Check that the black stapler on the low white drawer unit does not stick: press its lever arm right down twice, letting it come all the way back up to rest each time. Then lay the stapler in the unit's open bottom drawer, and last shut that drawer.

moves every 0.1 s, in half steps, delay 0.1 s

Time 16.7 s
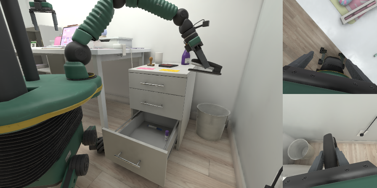C520 R577525403551584482475495403038e467443417 L340472480500600500599500512110e330431408

R442574453502488502500
R437584481510480499500
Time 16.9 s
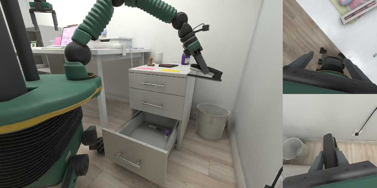C520 R572532396550585482477493403038e466441413 L340472480500600500599500512110e330431408

R435586504512478495500
R436586521510480497500
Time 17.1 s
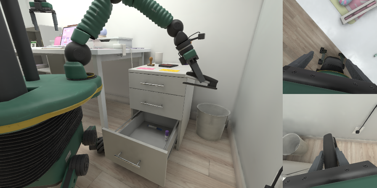C520 R565542395552585490485497401038e465439407 L340472480500600500599500512110e330431408

R437586533510482497500
R438586539510482499500
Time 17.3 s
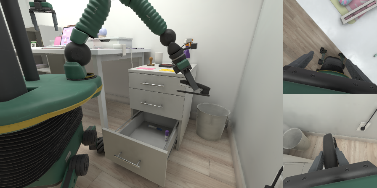C520 R559551397554584496492501400038e467439402 L340472480500600500599500512110e330431408

R438584541510482499500
R438582545510482497500
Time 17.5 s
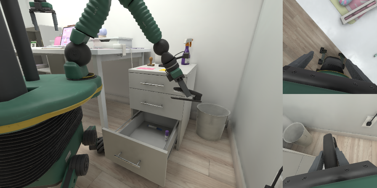C520 R553561401554584502498504400038e470441395 L340472480500600500599500512110e330431408

R438582545510482497500e546540450
R438584545510482497500e554550460
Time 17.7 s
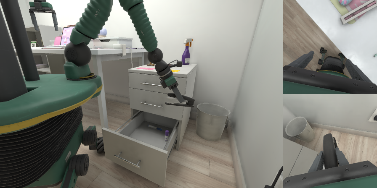C520 R546570406555583508504507400038e474445389 L340472480500600500599500512110e330431408

R438584547510482499500e559562465
R438584545510484499500
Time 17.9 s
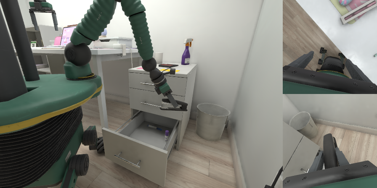C520 R540579410555582515511510401038e481451386 L340472480500600500599500512110e330431408

R438584543510484497500
R438584543510482497500
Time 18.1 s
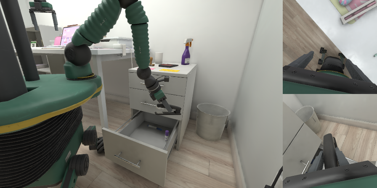C520 R533588415555581521516514402038e487459383 L340472480500600500599500512110e330431408

R438584543510482497500
R438584541508482497500
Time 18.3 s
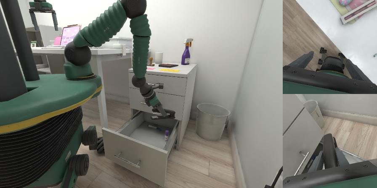C520 R527597419554580527523517404038e493470381 L340472480500600500599500512110e330431408

R436584541508484497500
R438584543508484499500e533620491
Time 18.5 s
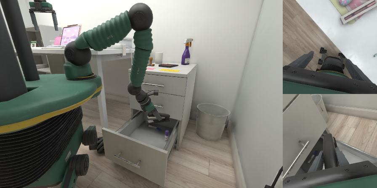C520 R521606424553578533529520406038e498482381 L340472480500600500599500512110e330431408

R446586544510482499500
R456590544510482497500
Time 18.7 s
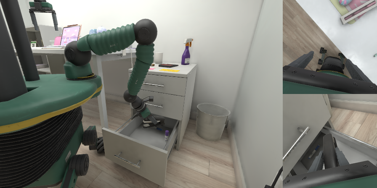C520 R514616428552577538535522409038e501495380 L340472480500600500599500512110e330431408

R468594545506486499500
R482596545
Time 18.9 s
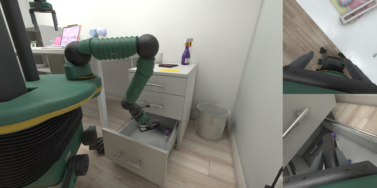C520 R510626433550574544541525412038e502507382 L340472480500600500599500512110e330431408

R496590542502498500500e495596534
R507582537e490584527
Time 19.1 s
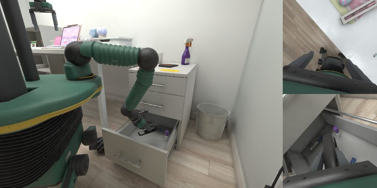C520 R509636438549574546542526413038e502518385 L340472480500600500599500512110e330431408

R512568529e488566523
R512552523e490548521
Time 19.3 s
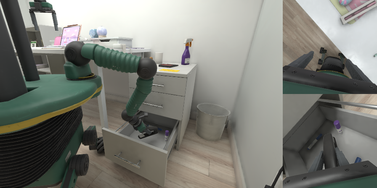C520 R510645441549574546542526413038e500525388 L340472480500600500599500512110e330431408

R509526513e493528511
hold
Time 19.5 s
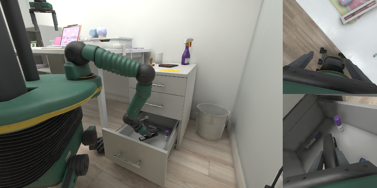C520 R511651444549574546542526413038e499529389 L340472480500600500599500512110e330431408

hold
hold
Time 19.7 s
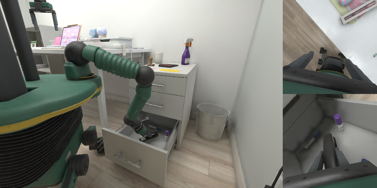C520 R511651444549574546542526413038e499529389 L340472480500600500599500512110e330431408

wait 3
R502496500
hold
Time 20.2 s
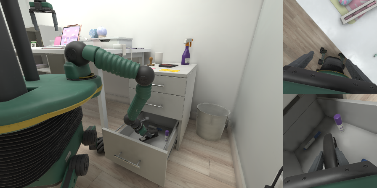C520 R511651444549574546542526413038e499529389 L340472480500600500599500512110e330431408

hold
hold
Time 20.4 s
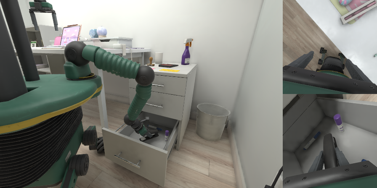C520 R512651444549574546542526413038e499529389 L340472480500600500599500512110e330431408

R503508508
R507522515
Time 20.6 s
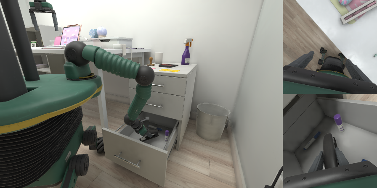C520 R512652445549574546542526413038e499530390 L340472480500600500599500512110e330431408

R509530517
R509528515
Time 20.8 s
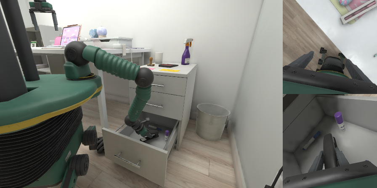C520 R513656446549574546542526413038e498533392 L340472480500600500599500512110e330431408

R505522510
R500516504
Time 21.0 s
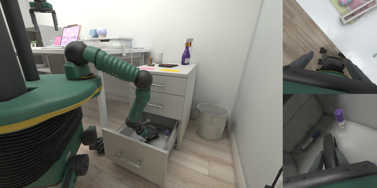C520 R513659448549574546542526413038e497535393 L340472480500600500599500512110e330431408

R500506500
R500500498
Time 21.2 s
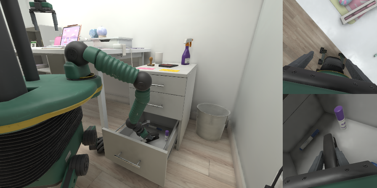C520 R513660448549574546542526413038e497537394 L340472480500600500599500512110e330431408

hold
hold
R500498500500500500528
